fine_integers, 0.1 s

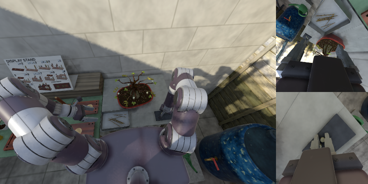R 331 -304 31, 20 -17 -96, -63 -78 1, 19. L 312 254 226, 8 -64 -77, 89 39 -23, 94. Base. Camera 12 -10 889, 55 -8 -83, -15 -99 0
33103,-30421,3088,28536,-10028,3790,1864,31173,25373,22586,13417,22413,-7431,9393,0,0,0

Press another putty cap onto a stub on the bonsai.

33045,-30382,2806,28541,-10026,3806,1864,31158,25378,22582,13418,22407,-7435,9400,1,-4,4
